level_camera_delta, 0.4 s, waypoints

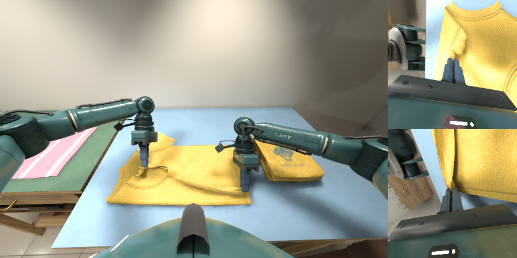R 173 454 215, 0 77 -64, -1 64 77, 3. L -180 421 290, 1 78 -63, -1 63 78, 3. Base. Head 0 41. Camera 625, 0 66 75, 100 0 0

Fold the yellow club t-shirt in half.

R500509503500500500497 L500535511500500500497 B500500500
